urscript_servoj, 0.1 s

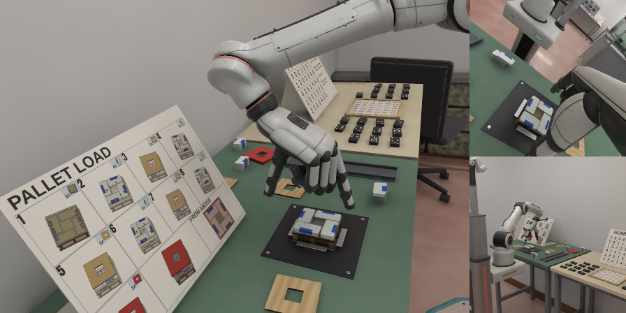R joints -23 51 56 -36 136 152, 576 261 95, 0 1 -100, -100 0 0, 99, tips 21 -16 175, 21 149 176, 9 62 105, -14 57 94, -30 55 85. Torso joints 479. Base. Camera 419 871 483, 41 -81 -42, -90 -42 -9
servoj([-0.4060, 0.8899, 0.9786, -0.6288, 2.3668, 2.6569])
rq_move(69)
set_thumb([0.021, -0.016, 0.175])
set_index([0.021, 0.149, 0.176])
set_middle([0.009, 0.062, 0.105])
set_ring([-0.014, 0.057, 0.094])
set_little([-0.030, 0.055, 0.085])
set_torso([0.479])
set_base([0.000, 0.000, 0.0000])

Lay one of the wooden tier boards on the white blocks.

servoj([-0.4059, 0.8913, 0.9791, -0.6439, 2.3733, 2.6355])
rq_move(93)
set_thumb([0.021, -0.003, 0.176])
set_index([0.021, 0.141, 0.178])
set_middle([0.009, 0.061, 0.105])
set_ring([-0.014, 0.056, 0.094])
set_little([-0.030, 0.056, 0.084])
set_base([0.000, 0.000, 0.0001])
